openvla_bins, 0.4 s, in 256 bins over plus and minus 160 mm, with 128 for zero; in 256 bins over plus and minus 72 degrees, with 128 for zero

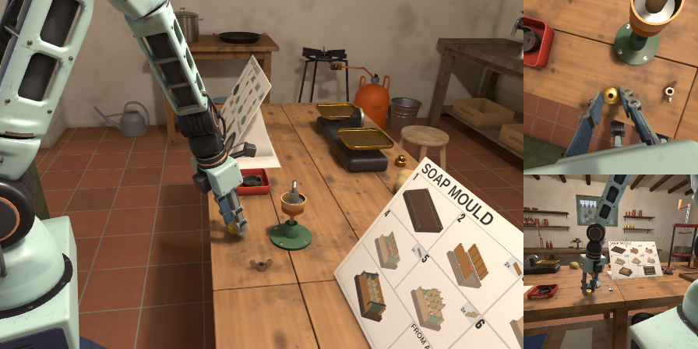R -64 108 923, 20 77 61, 63 38 -68, 37. Camera 577, 3 -88 -47

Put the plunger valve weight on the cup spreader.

146 68 95 129 133 130 0
